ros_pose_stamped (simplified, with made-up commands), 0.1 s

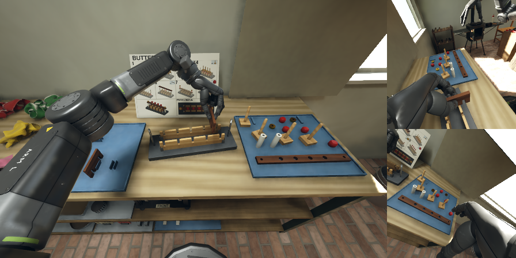R 370 -435 259, 0 0 -100, 100 0 0, 96, tips 15 -12 123, 21 106 124, 4 106 125, -13 107 122, -28 104 102. L 547 -16 165, -42 -10 -90, -24 97 1, 3, tips 15 -37 124, 24 -54 126, 6 -55 125, -10 -42 56, -22 -42 51. Base. Head 6 37. Camera 154 7 497, 69 8 -72, 10 -99 -2
right_pose: {position: {x: 0.3696, y: -0.4351, z: 0.2591}, orientation: {x: -0.707, y: -0.707, z: 0.000, w: 0.001}}
right_gripper: {position: 0.0960}
right_thumb: {thumb_x: 0.0149, thumb_y: -0.0120, thumb_z: 0.1231}
right_index: {index_x: 0.0211, index_y: 0.1057, index_z: 0.1242}
right_middle: {middle_x: 0.0040, middle_y: 0.1063, middle_z: 0.1253}
right_ring: {ring_x: -0.0125, ring_y: 0.1067, ring_z: 0.1216}
right_little: {little_x: -0.0281, little_y: 0.1044, little_z: 0.1022}
left_pose: {position: {x: 0.5471, y: -0.0159, z: 0.1653}, orientation: {x: 0.118, y: -0.968, z: 0.023, w: 0.220}}
left_gripper: {position: 0.0031}
left_thumb: {thumb_x: 0.0148, thumb_y: -0.0366, thumb_z: 0.1243}
left_index: {index_x: 0.0235, index_y: -0.0543, index_z: 0.1257}
left_middle: {middle_x: 0.0064, middle_y: -0.0551, middle_z: 0.1251}
left_ring: {ring_x: -0.0100, ring_y: -0.0424, ring_z: 0.0562}
left_little: {little_x: -0.0216, little_y: -0.0416, little_z: 0.0513}
base: {forward: 0.0000, left: 0.0000, turn_left: 0.000}
head: {pan: 0.100, tilt: 0.648}

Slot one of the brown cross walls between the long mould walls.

right_pose: {position: {x: 0.3696, y: -0.4351, z: 0.2592}, orientation: {x: -0.707, y: -0.707, z: 0.000, w: 0.001}}
left_pose: {position: {x: 0.5706, y: -0.0483, z: 0.1469}, orientation: {x: 0.121, y: -0.968, z: 0.024, w: 0.216}}
left_gripper: {position: 0.0000}
left_thumb: {thumb_x: 0.0169, thumb_y: -0.0517, thumb_z: 0.1189}
left_index: {index_x: 0.0217, index_y: -0.0459, index_z: 0.1226}
left_middle: {middle_x: 0.0055, middle_y: -0.0485, middle_z: 0.1216}
left_ring: {ring_x: -0.0104, ring_y: -0.0419, ring_z: 0.0567}
left_little: {little_x: -0.0212, little_y: -0.0416, little_z: 0.0513}
